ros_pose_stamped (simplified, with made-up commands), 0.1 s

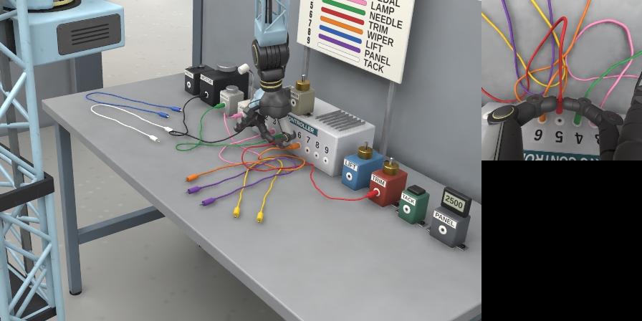R 740 -41 48, 13 -2 -99, 11 99 -1, 6, tips 0 -18 157, 30 126 156, 0 10 160, -30 126 155. Camera -595 -1159 866, 65 61 -45, 70 -72 4
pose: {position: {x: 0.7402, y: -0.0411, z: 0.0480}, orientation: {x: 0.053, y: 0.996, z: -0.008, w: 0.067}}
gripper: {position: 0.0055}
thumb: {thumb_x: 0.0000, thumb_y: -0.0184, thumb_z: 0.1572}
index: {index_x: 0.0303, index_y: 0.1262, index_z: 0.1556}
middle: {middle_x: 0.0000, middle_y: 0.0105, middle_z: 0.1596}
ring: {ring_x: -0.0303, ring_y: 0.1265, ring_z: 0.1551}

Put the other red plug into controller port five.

pose: {position: {x: 0.7505, y: -0.0403, z: 0.0460}, orientation: {x: 0.054, y: 0.997, z: -0.004, w: 0.061}}
gripper: {position: 0.0000}
thumb: {thumb_x: 0.0000, thumb_y: -0.0064, thumb_z: 0.1508}
index: {index_x: 0.0303, index_y: 0.1266, index_z: 0.1553}
middle: {middle_x: 0.0000, middle_y: -0.0112, middle_z: 0.1444}
